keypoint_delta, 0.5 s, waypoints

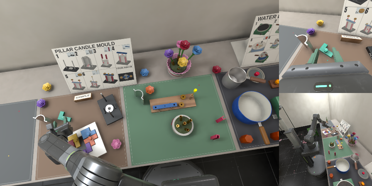R -451 889 191, -37 59 72, 89 0 46, 46. Base. Camera 1775, -4 93 36, 100 4 0

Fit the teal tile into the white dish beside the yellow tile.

R486522520504499503505499500 B500500500
